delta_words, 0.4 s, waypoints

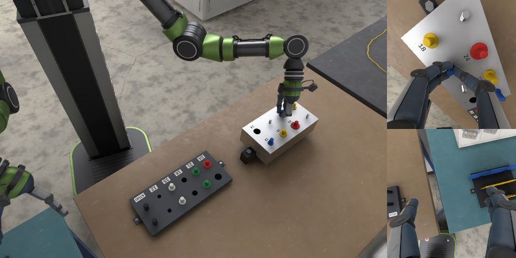R -397 692 254, 19 85 -49, -89 -6 -46, 126, tips 0 -75 146, 12 74 147, -12 74 147. L 318 779 692, 0 100 0, -1 0 -100, 1, tips 0 10 145, 12 -6 145, -12 -9 147. Base. Camera 896, 0 79 62, 100 0 0

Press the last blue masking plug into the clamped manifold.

R left 1i500500500 L left 8 up 35 near 4 tipright 1 open 18t500509501i500488501m500490500 B500500500
